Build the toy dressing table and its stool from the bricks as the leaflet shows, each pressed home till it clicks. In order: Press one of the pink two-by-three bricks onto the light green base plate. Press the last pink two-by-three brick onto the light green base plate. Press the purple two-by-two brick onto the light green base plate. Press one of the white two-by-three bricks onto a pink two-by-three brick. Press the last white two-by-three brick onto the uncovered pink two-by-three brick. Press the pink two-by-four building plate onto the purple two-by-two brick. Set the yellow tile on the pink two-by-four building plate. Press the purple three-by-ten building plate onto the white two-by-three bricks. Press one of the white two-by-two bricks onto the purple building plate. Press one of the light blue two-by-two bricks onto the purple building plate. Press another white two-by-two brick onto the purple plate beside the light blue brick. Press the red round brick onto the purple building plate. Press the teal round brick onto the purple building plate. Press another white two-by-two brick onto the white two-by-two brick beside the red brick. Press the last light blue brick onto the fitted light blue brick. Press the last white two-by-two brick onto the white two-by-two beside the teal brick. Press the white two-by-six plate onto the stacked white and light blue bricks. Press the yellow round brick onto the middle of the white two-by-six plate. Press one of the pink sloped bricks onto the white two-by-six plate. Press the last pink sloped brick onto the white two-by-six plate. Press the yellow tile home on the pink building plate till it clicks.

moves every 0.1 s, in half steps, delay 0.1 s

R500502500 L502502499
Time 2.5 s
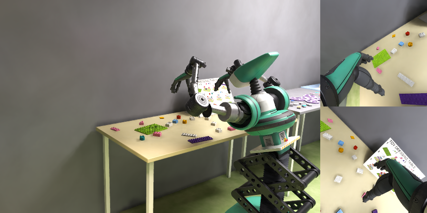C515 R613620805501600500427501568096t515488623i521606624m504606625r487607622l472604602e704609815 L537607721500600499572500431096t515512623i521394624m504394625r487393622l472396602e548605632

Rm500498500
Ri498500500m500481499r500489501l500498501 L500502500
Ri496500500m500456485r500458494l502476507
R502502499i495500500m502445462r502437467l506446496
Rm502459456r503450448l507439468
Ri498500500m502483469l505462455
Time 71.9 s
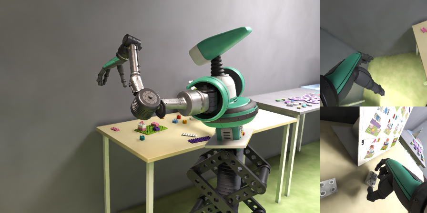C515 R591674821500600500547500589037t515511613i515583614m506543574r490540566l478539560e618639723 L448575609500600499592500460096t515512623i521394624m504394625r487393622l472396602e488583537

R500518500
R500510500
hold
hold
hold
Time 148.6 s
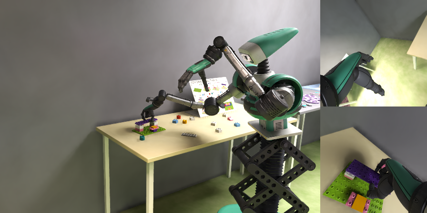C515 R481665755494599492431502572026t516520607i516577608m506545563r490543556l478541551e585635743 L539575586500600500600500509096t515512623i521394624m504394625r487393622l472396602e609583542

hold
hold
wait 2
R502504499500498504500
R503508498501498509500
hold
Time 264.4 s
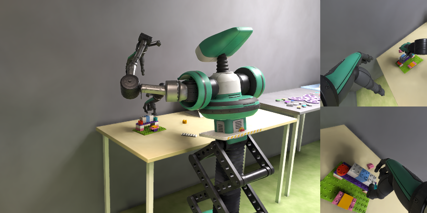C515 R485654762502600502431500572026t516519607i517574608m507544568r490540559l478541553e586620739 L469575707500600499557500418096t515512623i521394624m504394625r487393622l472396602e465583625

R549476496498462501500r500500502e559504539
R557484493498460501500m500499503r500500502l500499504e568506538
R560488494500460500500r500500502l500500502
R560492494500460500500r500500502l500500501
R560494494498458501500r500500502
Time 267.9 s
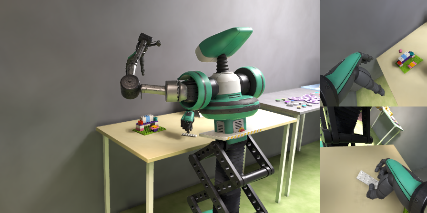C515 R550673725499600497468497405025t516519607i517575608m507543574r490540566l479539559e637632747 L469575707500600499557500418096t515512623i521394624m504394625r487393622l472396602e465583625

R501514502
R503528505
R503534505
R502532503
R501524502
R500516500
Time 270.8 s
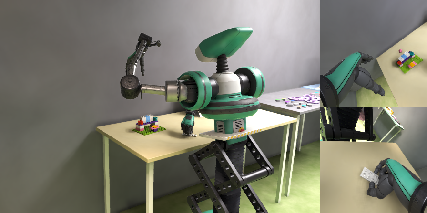C515 R550679726499600497467497406016t517524607i517566608m507543566r490540558l479540553e638633745 L469575707500600499557499418096t515512623i521394624m504394625r487393622l472396602e465583625

R490470504498522501500m500501498r500501499l500501499
R481466507499528503500
R471464513500534500500
R461464517500538500500t500512494m500501500r500501499
R457468517500540500500
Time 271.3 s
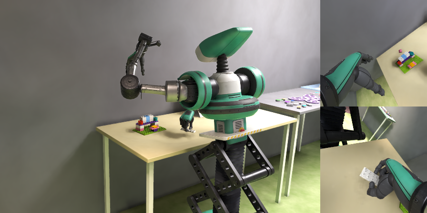C515 R547671728498600498449497414016t518524607i517566608m507544563r490541557l478542551e639632746 L469575707500600499557500418096t515512623i521394624m504394625r487393622l472396602e465583625

R453476519501540502500
R452478522501540502500
R451482523500540500500
R450484521500540500500
R449486520500540500500
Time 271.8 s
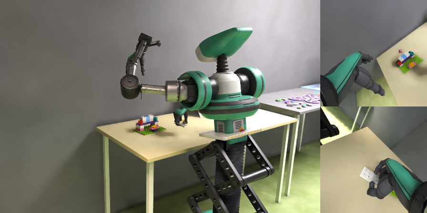C515 R535664733498600498423497437016t518525607i517566608m507545563r490542556l478542551e635632747 L469575707500600499557500418096t515512623i521394624m504394625r487393622l472396602e465583625

R450486521501540502500
R450486521501540502500
R450486521501540502500
R450488521500540500500
R448488522500540500500
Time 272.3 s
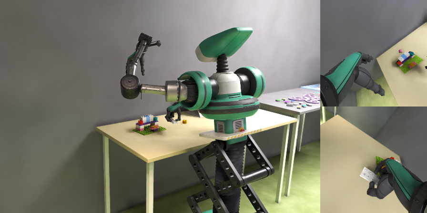C515 R522660738498600499406498467016t518525607i517566608m507545563r490542556l478542551e627632747 L469575707500600499557500418096t515512623i521394624m504394625r487393622l472396602e465583625

R448486522500538500500
R450488521502540499500
R450486521502540499500t499512494r499501500
R450486521501540502500
R448486522501540502500
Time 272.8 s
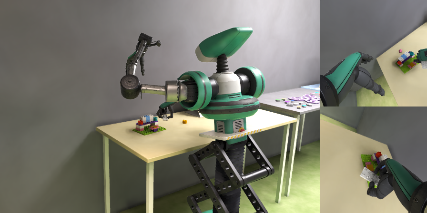C515 R510657743499600500400499498016t518525607i517566608m507545563r490542556l478542551e615632746 L469575707500600499557500418096t515512623i521394624m504394625r487393622l472396602e465583625

R450488521500540500500
R450488521500540500500
R450488521502538499500e441474492
R447488521502538499500e440470490
R447488521500540500500
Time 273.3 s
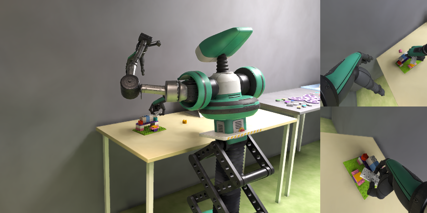C515 R496653749499600500407499535016t517525607i517567608m507545563r489543556l478542551e601629743 L469575707500600499557500418096t515512623i521394624m504394625r487393622l472396602e465583625

R448492522500540500500
R448492522501540502500
R453498519503538501500
R458504516502532499500e448456485
R470512512500524500500e464458494
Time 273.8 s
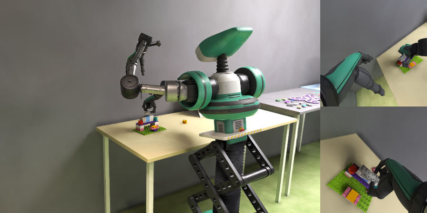C515 R483650755499600501424499565016t517525607i517567608m507545563r489543556l478542551e586622737 L469575707500600499557500418096t515512623i521394624m504394625r487393622l472396602e465583625

R484520508501514502500e481472500
R495522503501506502500e497488502
R501516502e500490507
R501510502e500490507
hold
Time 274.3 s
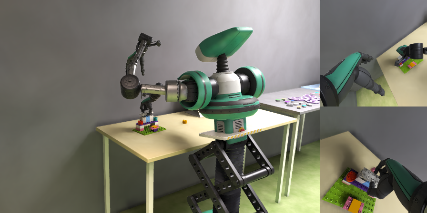C515 R478654757499600501432499574016t517525607i517567608m507545563r489543556l478542551e581616736 L469575707500600499557500418096t515512623i521394624m504394625r487393622l472396602e465583625

hold
hold
Rt499512494i503487495
hold
hold
R500506500496502500500
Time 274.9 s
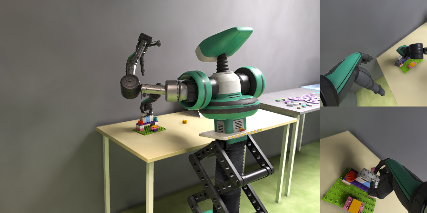C515 R478654757499600501432499574016t516525607i519567609m507545563r489543556l478542551e581616737 L469575707500600499557500418096t515512623i521394624m504394625r487393622l472396602e465583624

R501510502492504502500e502492508
R501512502492504502500e503488512
R501510502i501485493e503488512
R502510499e501488506
R502510499e501488506
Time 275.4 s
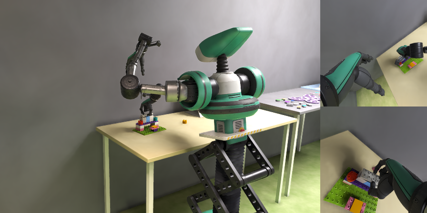C515 R478656757498600497434501575016t515526606i519567609m507545563r489543556l478542551e581615738 L469575707500600499557499418096t515512623i521394624m504394625r487393622l472396602e465583625

R503512501e502488508
R504512502e504490510
R501512502e500488507
R499512503e499486505
R498512501t502511495i501486493e498486504
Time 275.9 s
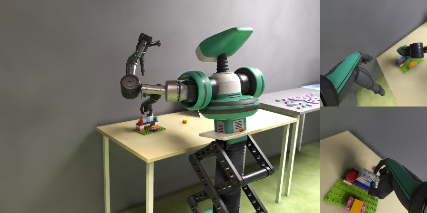C515 R478656757498600497434500575016t515526606i518567609m507545563r489543556l478542551e582613739 L469575707500600499557500418096t515512623i521394624m504394625r487393622l472396602e465583625

R499512498e499486505
R501512497
R503512498
R504512500
R503514501
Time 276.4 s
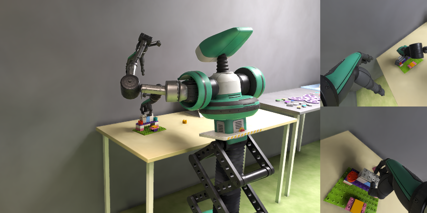C515 R478656757498600497434500575016t515525607i517567608m507545563r489543556l478542551e582611740 L469575707500600499557500418096t515512623i521394624m504394625r487393622l472396602e465583625

R501518502
R501522502
R503526501
R503528501
R501528502
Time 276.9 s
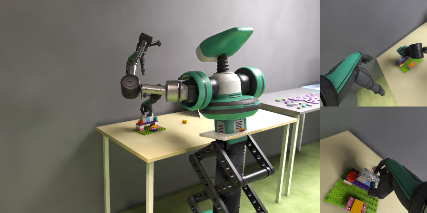C515 R478657757497600498434500575016t515525606i517567607m507545563r489543556l478542551e582611740 L469575707500600500557500418096t515512623i521394624m504394625r487393622l472396602e465583625

hold
R500510500t502511497i502488497
R500504500
R500504500
hold
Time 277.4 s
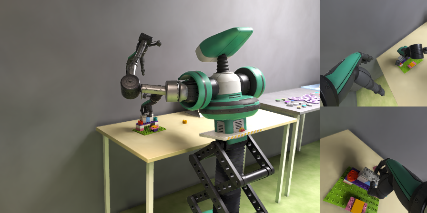C515 R479658757498600497434501575015t517526606i518566607m507545563r489543556l478542551e582611740 L469575707500600499557500418096t515512623i521394624m504394625r487393622l472396602e465583625

hold
R500506500t501508497i502490497
Rt500503499i500496499
R500504500t500499500i499500500
R500502500t500498500i500501500
R500500500t500498500i500501500
R500496500t500497500i500502500
R500486500t499495500i499506500m500499502r500499501l500499501
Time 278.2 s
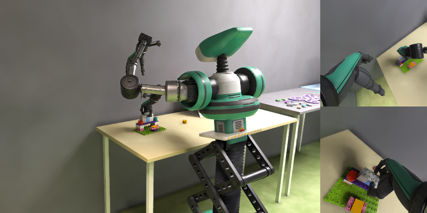C515 R479658757498600497434501575018t517524607i517568608m507545563r489543556l478542551e582611740 L469575707500600499557500418096t515512623i521394624m504394625r487393622l472396602e465583625

R500478500t499495500m500499505r500498504l500499504
R500478500t500498500m500498507l500499503
R500482500m500499507r501498504l501499505
Rm500500506r500499505l501499504
R500498500l501499504
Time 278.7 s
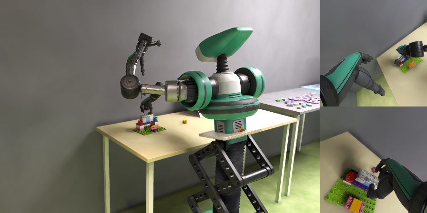C515 R479653757498600497434501575025t516519607i516574608m507543570r490541560l478540555e582610741 L469575707500600499557500418096t515512623i521394624m504394625r487393622l472396602e465583625

Rr500501503
Rr500500502
hold
Rt501505500i501494500r500500501
R500500500t501511500i501489500
R500500500502498499500i501488500
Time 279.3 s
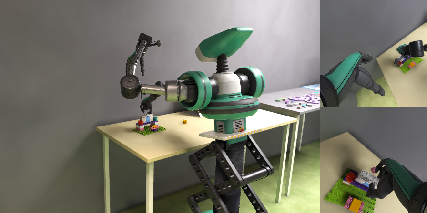C515 R479652757498600497434501575021t517522607i517571608m507544574r490540566l479539559e582609741 L469575707500600499557500418096t515512623i521394624m504394625r487393622l472396602e465583625

Rt500509500i500495500
R499504498502498496500t499499500i500499499
R499504498502498496500t500499498i501496497m500500499r500500499l500500499e495482503
Rt500497500i500498500m500500501r500500501l500500501e496478505
R500502500502498499500t501502500r500500501
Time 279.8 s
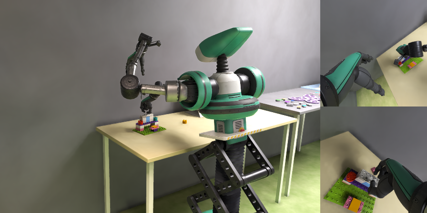C515 R479652757501600499433501574009t517529606i518561606m507544573r490540565l478539559e581608741 L469575707500600499557500418096t515512623i521394624m504394625r487393622l472396602e465583625

R500504500i500501501
R502512499t501505498i501496498m500500499r500500498l501500499e499492503
R500522500t500502500i500499500m499500500r500500499l501500500e499496503
R500530500t500502499i500498499l500500499
R500538500t499500501i499502501r500500501l500500501
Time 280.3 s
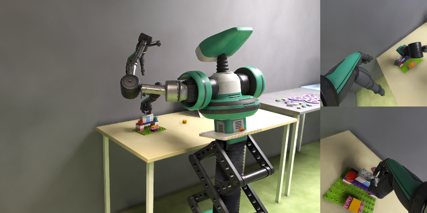C515 R479655757501600499432501574004t518533606i518559607m506544574r490540565l479539559e581607741 L469575707500600499557500418096t515512623i521394624m504394625r487393622l472396602e465583625

R502542499t500500501e501504497
R502546499i499503503e499500498
R501546502e498496501
R501532502t501500502i500501502m500500499r500500499l500500499e499494503
R501512502t501502501i500498501m500500497r500500497l500500497e499490505
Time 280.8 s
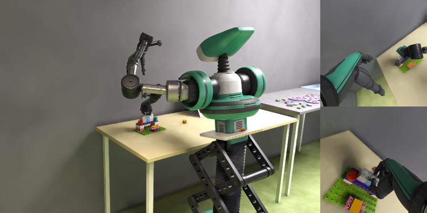C515 R479656756499600500432499573003t517534603i518561605m506544574r490540566l479539560e581606741 L470574706500600500557500418096t515512623i521394624m504394625r487393622l472396602e465583624

R499502503t501504501i500496501l501500497
R499500503t501504500m500500497r500500497
Rm500500497r500500497l501501497
Rt500499501i500500501m500500497r500500497
Rt499494503i499504503m500499503r500501503l500500502
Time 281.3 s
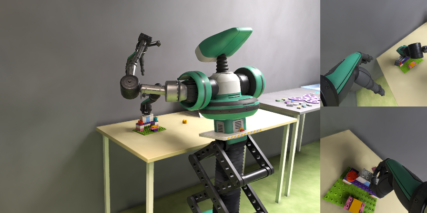C515 R478656757501600499432501574000t518538604i519557605m506544570r490540562l479539556e581605742 L468575707500600499557499418096t515512623i521394624m504394625r487393622l472396602e465583625

Ri499505503m500500505l500500503
R500504500i499506502
Ri499505502r500500502l500500502
hold
R500502500t500498501
hold
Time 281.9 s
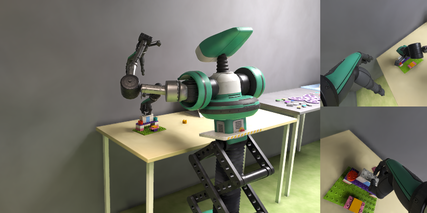C515 R478655757501600499432501573005t517533606i518562607m506544574r490541566l479539559e581605742 L469575707500600499557500418096t515512623i521394624m504394625r487393622l472396602e465583625

Rt500499500
hold
Ri499501501
Rt500501500
R500500500i500500501
R500492500
R505490504
R511492510i500499499
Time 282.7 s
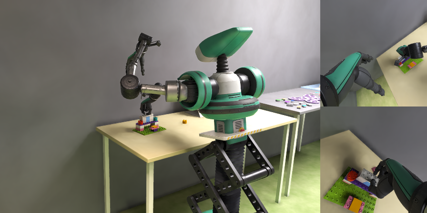C515 R478654757501600499432501573006t517533607i518563609m506544574r490541566l479539560e581605742 L469575707500600499557500418096t515512623i521394624m504394625r487393622l472396602e465583625

R518498517
R524500523i500499499
R524504523
R519504519
R512506512i500499500
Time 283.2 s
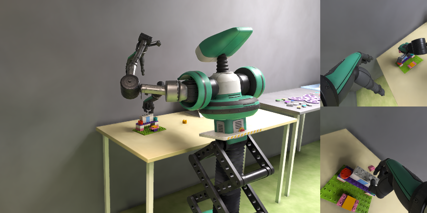C515 R483653761501600499432501574005t517533607i518562608m506544574r490541566l479539560e585605746 L469575707500600499557500418096t515512623i521394624m504394625r487393622l472396602e465583625

R505512504
R503524501
R500534500
R502542499500500500500
R502552499t500500501
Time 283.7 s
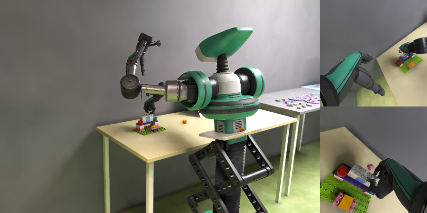C515 R484655762500600500432500573005t517533606i518561607m506544574r490541566l479539560e587606746 L469575707500600500557500418096t515512623i521394624m504394625r487393622l472396602e465583625

R501554502
R501552502t501499502
R501538502i499501504
R499514503e500488504
R499504503t502498504i499500505
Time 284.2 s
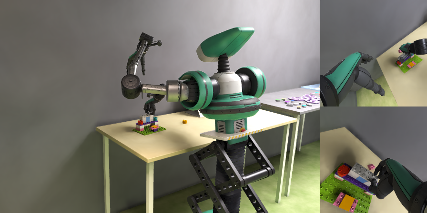C515 R484656762499600500432499573004t517534603i518562605m506544574r490541566l479539560e587607746 L470575706500600500557500418096t515512623i521394624m504394625r487393622l472396602e465583624

Rt502498504i499501505
Rt502498504i499503505
Ri499504504
hold
Rt500498502i499504503
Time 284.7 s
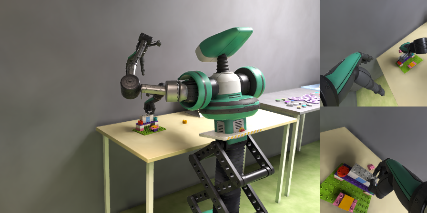C515 R484655762500600500432500573004t518533607i518560609m506544574r490541566l479539560e587606746 L469575707500600500557500418096t515512623i521394624m504394625r487393622l472396602e465583625

Rt500498501i499505502
R498504501500500500500
Rt500497501
Rt499498501i499504502
Rt499499500i500499499
Ri500497498
Rt499500499
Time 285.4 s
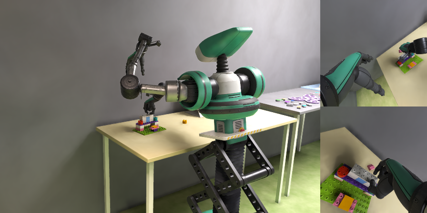C515 R484655762500600500432500573008t518531608i517564610m506544574r490541566l479539560e587606746 L469575707500600499557500418096t515512623i521394624m504394625r487393622l472396602e465583625

R500496500i501498498
R500488500t500501499i500499499
R494488494
R486496485
R473500474
